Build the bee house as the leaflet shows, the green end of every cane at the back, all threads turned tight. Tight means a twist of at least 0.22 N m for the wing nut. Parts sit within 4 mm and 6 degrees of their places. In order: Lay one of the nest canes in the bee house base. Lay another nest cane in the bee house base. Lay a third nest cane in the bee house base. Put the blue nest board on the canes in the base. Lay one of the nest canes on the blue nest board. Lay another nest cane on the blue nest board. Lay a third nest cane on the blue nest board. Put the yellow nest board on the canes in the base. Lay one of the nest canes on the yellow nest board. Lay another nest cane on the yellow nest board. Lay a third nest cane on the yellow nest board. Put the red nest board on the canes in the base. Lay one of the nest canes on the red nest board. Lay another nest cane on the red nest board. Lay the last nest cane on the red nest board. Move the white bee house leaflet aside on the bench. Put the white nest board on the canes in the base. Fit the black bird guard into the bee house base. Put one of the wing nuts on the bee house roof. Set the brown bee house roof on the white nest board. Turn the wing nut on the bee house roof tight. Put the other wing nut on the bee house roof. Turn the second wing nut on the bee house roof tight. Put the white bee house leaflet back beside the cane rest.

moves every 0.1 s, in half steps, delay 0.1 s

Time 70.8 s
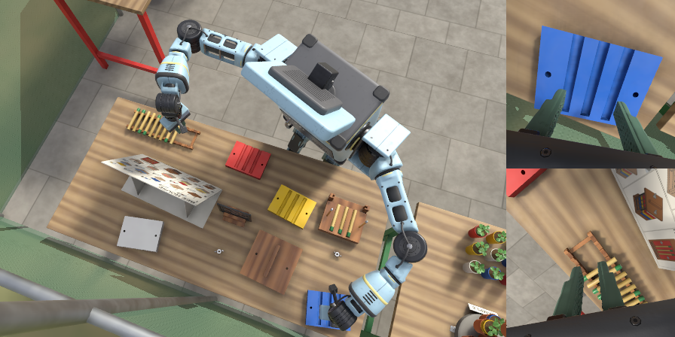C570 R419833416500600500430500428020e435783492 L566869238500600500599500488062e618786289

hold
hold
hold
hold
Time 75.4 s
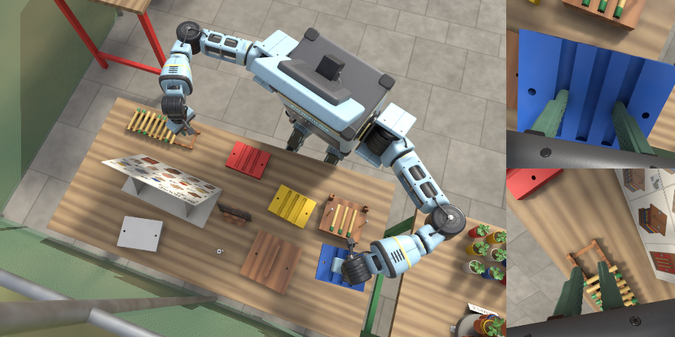C570 R425833413500600500438500422020e433783490 L578837280503599511597500475056e645776310

B473490536
B488495518
hold
hold
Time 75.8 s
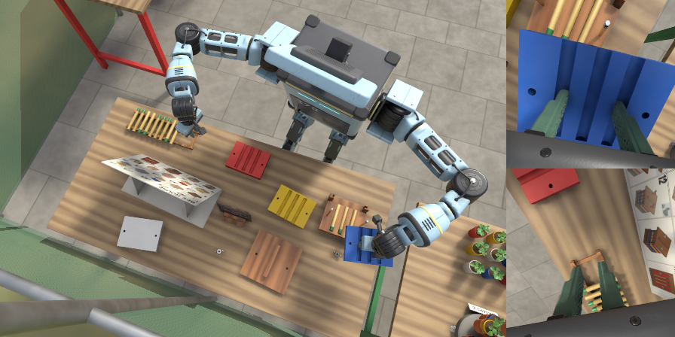C570 R432833411500600500447500415020e432783487 L600837296501599510599500486056e663776332

hold
hold
hold
hold
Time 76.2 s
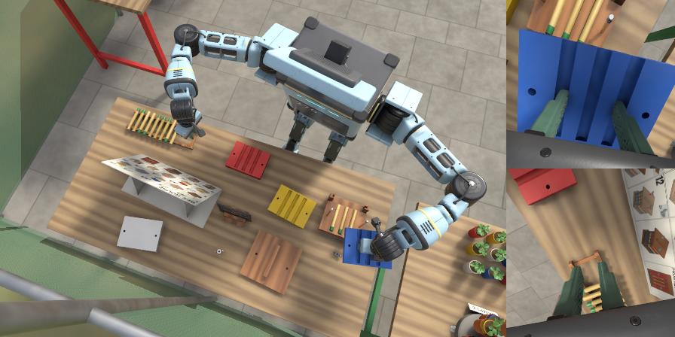C570 R432833410500600500447500415020e431783487 L599837294501599511599500486056e662776332

hold
hold
hold
L495490513500504500500
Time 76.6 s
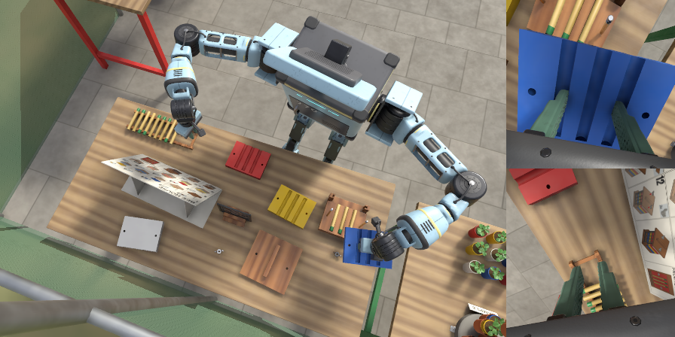C570 R432833409500600500447500415020e432783487 L599837294502599511599500486056e662776332

L490484526500508500500
L479482548500512500500
L472482569497516501500
L467484585495518501500
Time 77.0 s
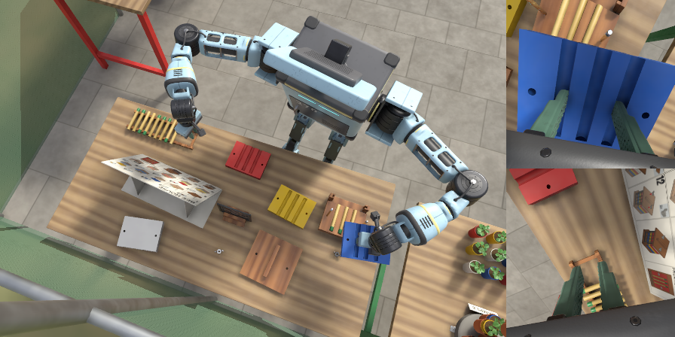C570 R432833410500600500447500415020e432783487 L596835300502599511598500481056e663776332

L468490592492518502500
L470500589489516503500
L474506577488512505500e499492502
L483514550494508503500
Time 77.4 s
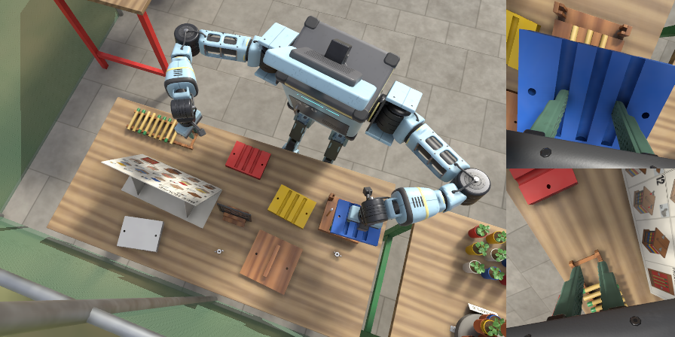C570 R432833410500600500447500415020e432783487 L589833319502600503595500468056e664775333

L493518524
L499514506
hold
L500500500
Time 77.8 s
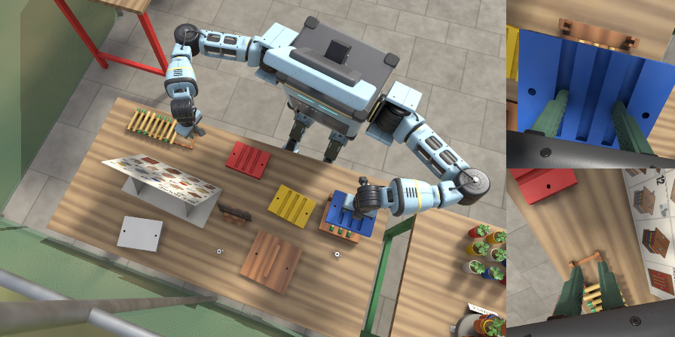C570 R432833410500600500447500415020e431783487 L587836326500600500593500464056e664775333

hold
L499500502499500502500
L497508501
L497518501499502502500
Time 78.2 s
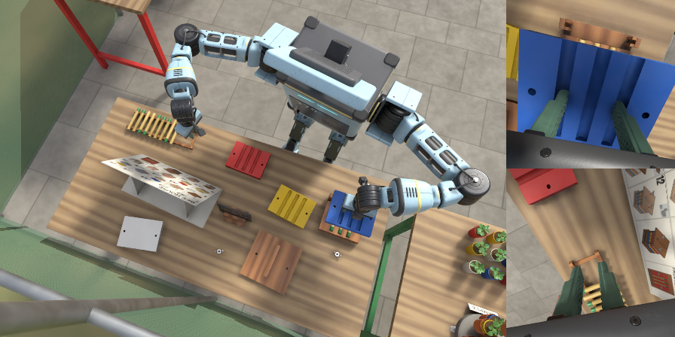C570 R432833410500600500447500415020e431783487 L587836327499600500593501464056e664775333

L497524501
L500524500
L500522500
L500524500
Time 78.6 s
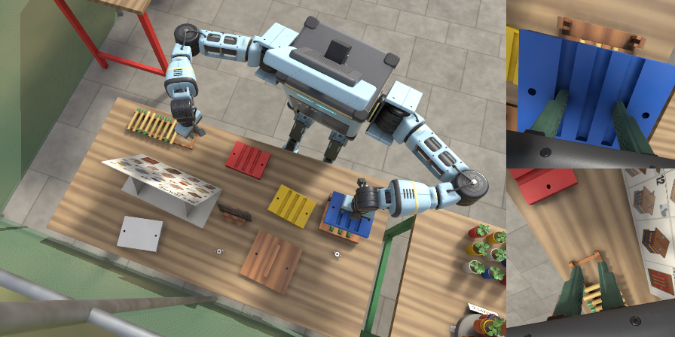C570 R432833410500600500447500415020e431783487 L587843327499600500593501464056e664777333

L500522500
L500520500
L500512500
hold
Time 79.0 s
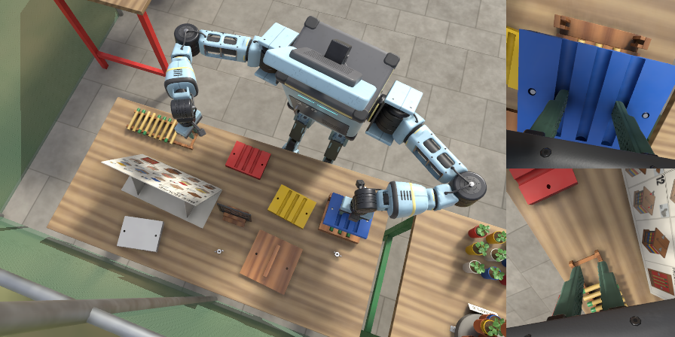C570 R432833410500600500447500415020e431783487 L587847327499600500593501464056e663779332

hold
L500510500
L500524500
L500540500e491506495
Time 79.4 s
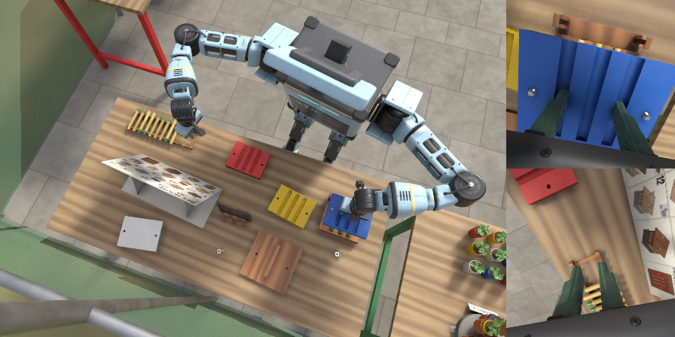C570 R432833410500600500447500415020e431783487 L587849327499600500593501464056e663779332

L498552499
L500560500
L500562500
L500558500
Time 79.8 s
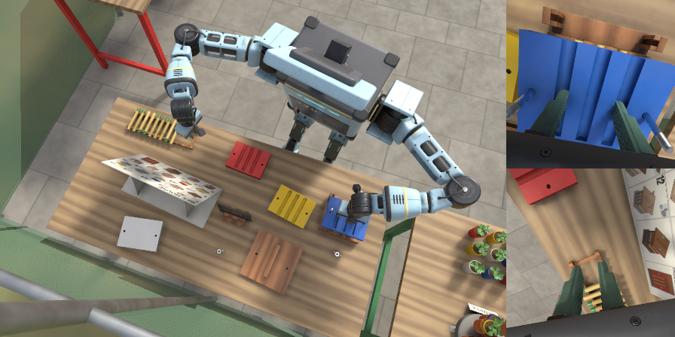C570 R432833410500600500447500415020e432783487 L587863327499600500593501463056e661783330

L500554500
L500540500
L500524500
L500510500
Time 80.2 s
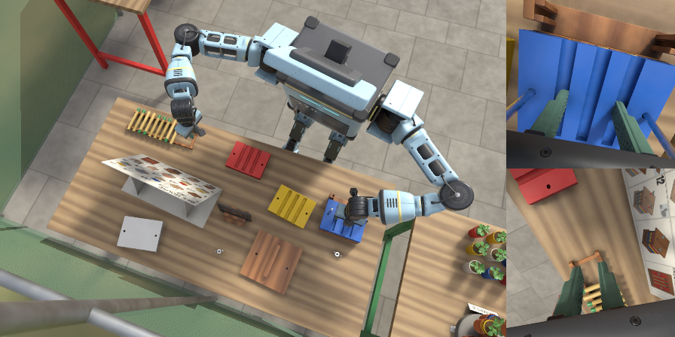C570 R432833410500600500447500415020e432783487 L587872327499600500593501463056e659786329

hold
hold
L500502500502500501510
L500502500502500501506
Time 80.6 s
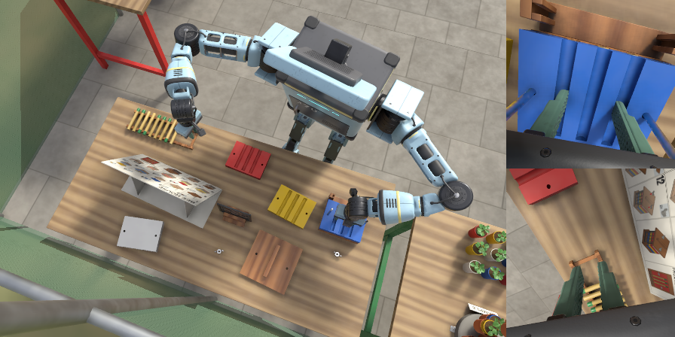C570 R432833410500600500447500415020e432782487 L587872327499600500593501463056e659787329

hold
hold
L499492502
L499480502e502486501
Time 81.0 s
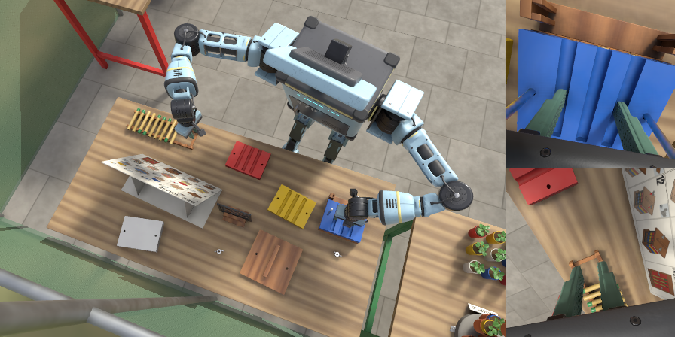C570 R432833410500600500447500415020e432783487 L587872327499600500593501463062e659787329

L500466500
L500454500
L502444501
L500438500
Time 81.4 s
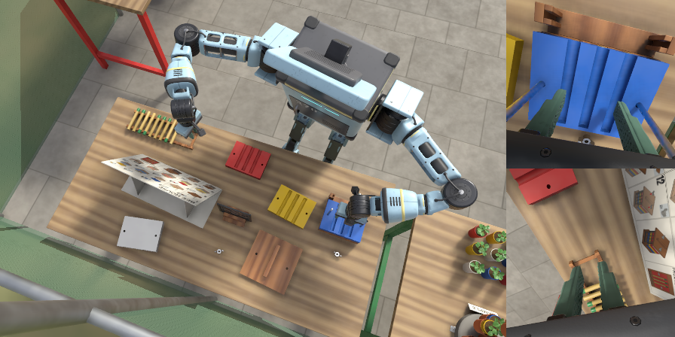C570 R432833410500600500447500415020e432783487 L586864327498600500593502463062e660784330

L500432500
L500424500
R491510504501510503500 L502424501500490500500e508472509
R473526510505528507500 L501432503500470500500
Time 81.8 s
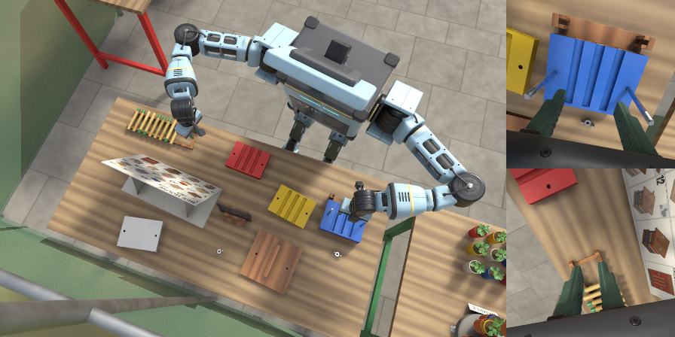C570 R432833410500600500446500416020e432783487 L587848327498600500593502464062e663780332

R455544518510548510500 L501448503501450498500
R440558523514564512500 L500472504501436498500
R433564528516574512500 L498486503501428498500
R433566533517576510500 L500488504503424499500e502490501
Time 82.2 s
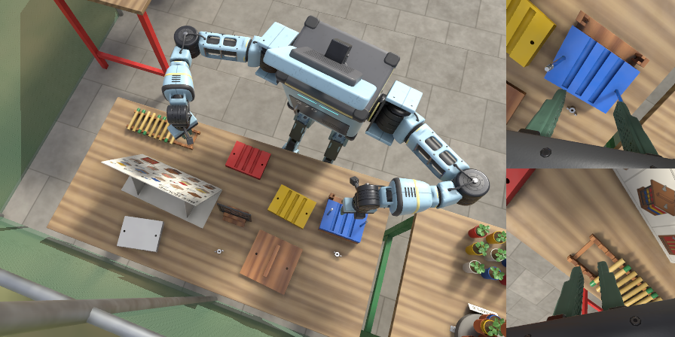C570 R419846415494599512413501450020e431785485 L587838328500600499599501512062e664776333

R434566534517574507500 L500486504502422501500
R436566535518574505500 L500484504500424500500
R440564532517572503500 L500484504501428498500
R447558527515566502500e496516459 L500486504503434499500
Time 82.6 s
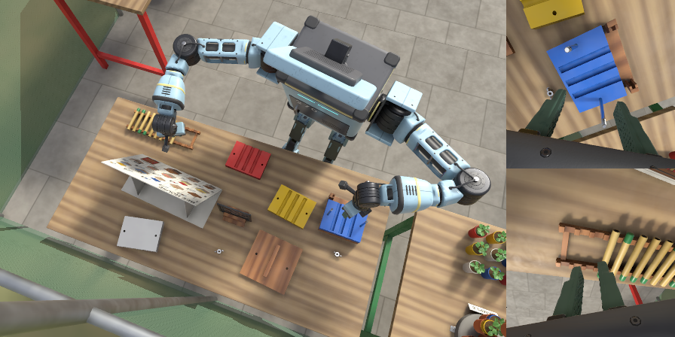C570 R405860422502596527400501506020e430790478 L587835329500600500577500564062e664774333

R458546522512552500500e497512461 L501490503502446501500
R471528514507534500500 L502494501500462500500e503494502
R486516508504518500500 L501496503500478500500
R494506503503508499500
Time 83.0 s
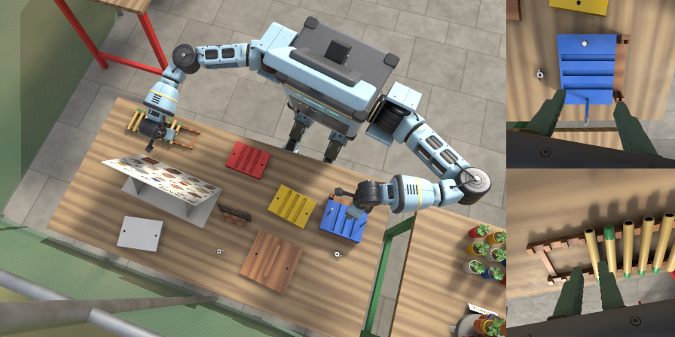C570 R398867426511594532406500533020e430792472 L587833329500600500555500584062e664774333

hold
hold
hold
R502510508
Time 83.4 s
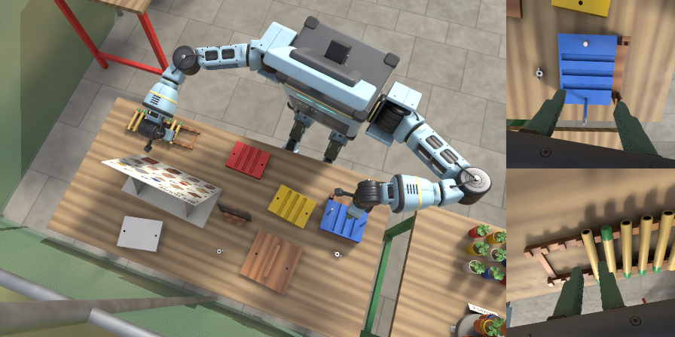C570 R398868426512594532406500535020e430792471 L587833329500600500553500585062e664773333

R506524517499500502500
R509540528
R510548531
R507544520
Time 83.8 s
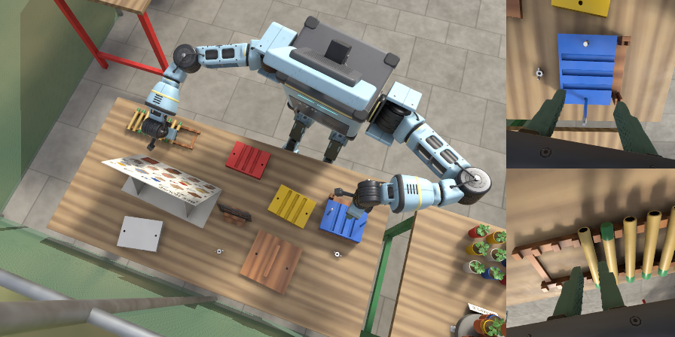C570 R399874430512594532406500535020e430794474 L587833329500600500553500584062e664773333

R502534508
R500518500 L501500498
hold
R500500500
